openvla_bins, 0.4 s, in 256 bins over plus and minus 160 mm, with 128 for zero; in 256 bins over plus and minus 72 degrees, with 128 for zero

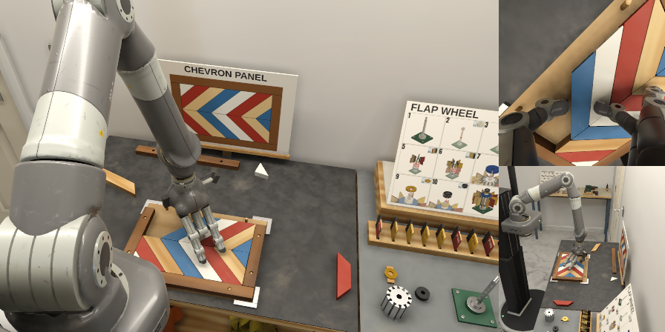R -162 173 1142, 1 77 64, 57 52 -64, 39, tips 0 -32 158, 30 114 166, 0 29 160, -30 116 163. Base. Camera 1794, 3 -73 -69

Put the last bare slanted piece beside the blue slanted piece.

126 120 122 128 127 127 65 128 129 128 128 128 128 128 128 128 128 132 125 128 128 128
